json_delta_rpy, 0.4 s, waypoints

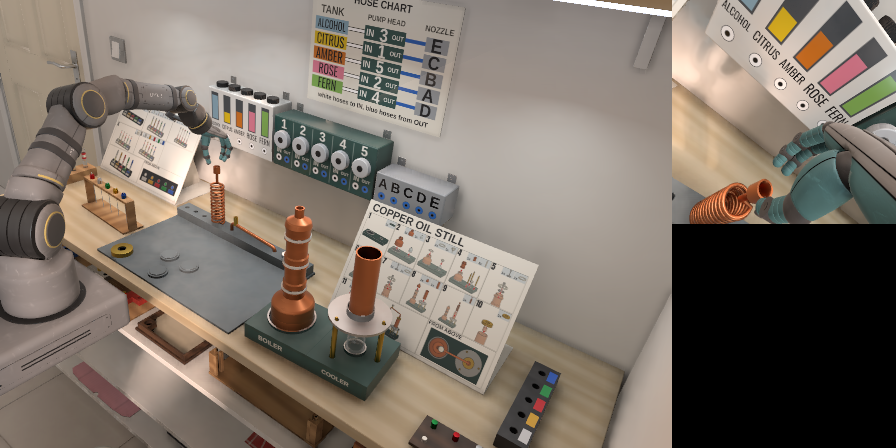R 652 167 1005, 0 0 -100, 99 -17 0, 33, tips 12 17 105, 20 62 105, 6 63 105. Base. Camera -276 -867 1590, 73 48 -49, 59 -81 9

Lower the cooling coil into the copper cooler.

{"arm": {"position": {"x": 0.3, "y": -3.0, "z": -29.7}, "rotation": {"roll": -0.2, "pitch": -0.5, "yaw": -0.5}, "thumb": {"thumb_x": 0.1, "thumb_y": -0.2, "thumb_z": 0.0}, "index": {"index_x": 0.0, "index_y": 0.1, "index_z": 0.0}, "middle": {"middle_x": 0.0, "middle_y": 0.1, "middle_z": 0.0}}}
